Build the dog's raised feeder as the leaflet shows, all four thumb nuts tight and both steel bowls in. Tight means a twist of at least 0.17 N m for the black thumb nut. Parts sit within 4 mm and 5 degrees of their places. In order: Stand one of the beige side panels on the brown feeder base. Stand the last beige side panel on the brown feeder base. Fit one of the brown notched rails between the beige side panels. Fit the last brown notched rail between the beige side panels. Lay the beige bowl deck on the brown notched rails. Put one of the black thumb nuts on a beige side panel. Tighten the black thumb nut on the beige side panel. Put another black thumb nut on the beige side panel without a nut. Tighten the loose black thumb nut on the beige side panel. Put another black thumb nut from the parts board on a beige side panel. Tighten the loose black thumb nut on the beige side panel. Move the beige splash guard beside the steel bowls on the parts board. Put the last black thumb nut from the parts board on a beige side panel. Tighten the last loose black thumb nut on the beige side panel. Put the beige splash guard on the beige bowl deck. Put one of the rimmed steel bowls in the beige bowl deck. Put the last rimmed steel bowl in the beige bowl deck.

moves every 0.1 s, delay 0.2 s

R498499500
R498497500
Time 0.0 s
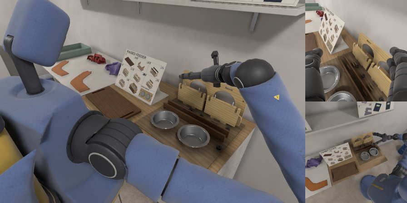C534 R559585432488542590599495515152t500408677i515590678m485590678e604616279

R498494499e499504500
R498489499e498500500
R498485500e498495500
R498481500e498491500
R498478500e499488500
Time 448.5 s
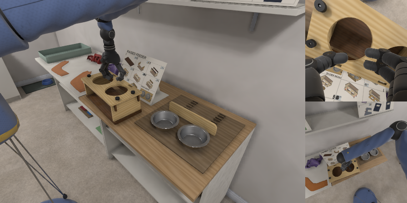C534 R441618487501600500408501540034t500471658i515527660m485528660e505492406

R445502534500475501500e461501545
R446503535501474500500e458502544
R447504536501473500500e456501542
R450504537501472500500e455502539
R454504538501471501500
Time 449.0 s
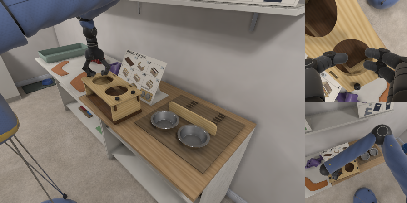C534 R412620505500600500400500493034t500471658i515527660m485528660e483491431

R462503536501471501500e462510530
R472503532501474500500
R483510521501482500500
R492516510501491500500
R497512502
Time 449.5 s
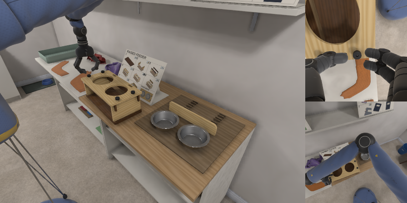C534 R392623523500600499416500446034t500471658i515527660m485528660e461492449

R499503501
hold
R499499499500500500500
hold
hold
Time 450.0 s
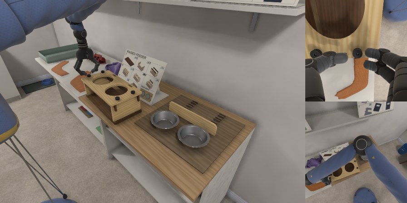C534 R391627525500600500418500442034t500471658i515527660m485528660e458495451

hold
hold
hold
R499500500
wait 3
R498502499t500501500i500499500m500499500
R498505499
R498507499t500503499i500498499m500498499
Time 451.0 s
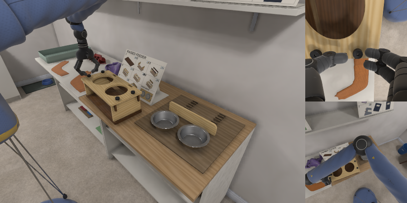C534 R392628525500600500418499442034t500471658i515527660m485528660e458495451

R498507500t500500501i500499500m500499500
R499507499t500502499i500498499m500498499
R499505499t500504499i500496499m500496499
Rt500501500i500500501m500499500
R499500500t500499501i500501501
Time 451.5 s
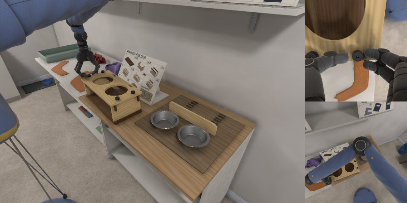C534 R391631525500600500418499442031t500473658i515526660m485526660e458498452

Rt500502501i500497501m500497501
Rt500504500i500495500m500495500
Rm500495500
Rt500504500i500495500m500495500
Ri500495500m500495500
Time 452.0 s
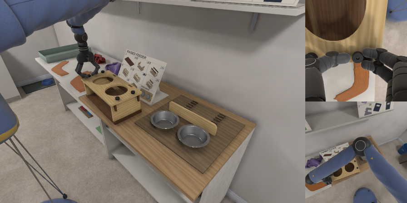C534 R392632525500600500418499442022t500477658i515521660m485521660e458499452

Rt500503500i500495500m500495500
Rt500503500i500500499m500500499
Rt500499499i500499499m500499499
Rt500504497i500494497m500495497
Rt500510494i500489495m500490495
Rt500514492i500486493m500487494
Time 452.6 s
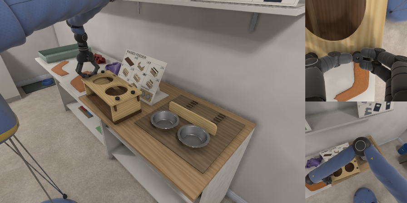C534 R392632525500600500418500442016t500480658i515519660m485518660e458499452

hold
Rt500513493i500486493m500487494
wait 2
R499499500501511499500
R499499499501522499500
R500499499500525499500
